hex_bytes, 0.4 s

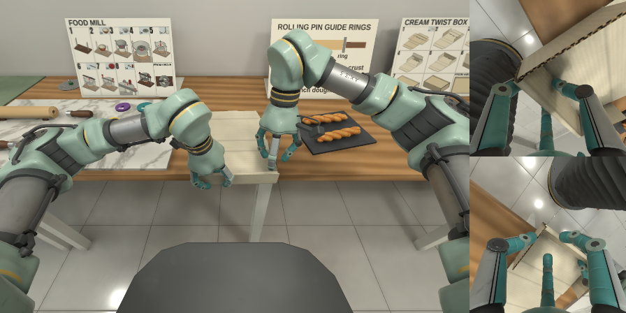R 102 378 347, -2 98 -18, -98 -6 -20, 42, tips 0 -29 146, 26 15 146, -25 14 146. L -51 441 332, 16 98 15, -3 -14 99, 34, tips 0 16 149, 25 -18 149, -23 -17 148. Base. Head 0 46. Camera 464, 0 73 68, 100 0 0

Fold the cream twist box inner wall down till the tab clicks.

71D89A7C48955F94FDCA08008468007C17E180083F7E2807800800800800800800DC9800800800800800800800800800800800800800800
